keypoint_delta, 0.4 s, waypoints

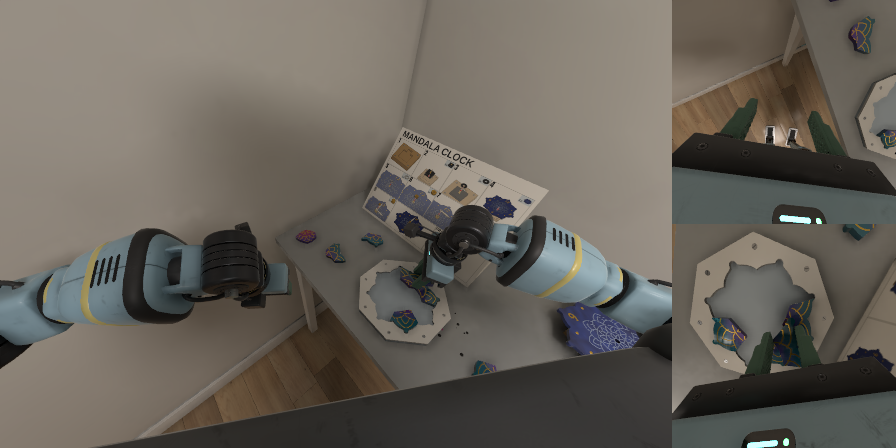R 208 527 325, -19 98 11, 31 -5 95, 31. L -142 462 252, -1 95 32, 100 -1 5, 71. Base. Head -9 46. Camera 595, 0 72 70, 100 0 0

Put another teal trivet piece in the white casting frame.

R451516545486491476450495466 L500500500 B500500500 E499500
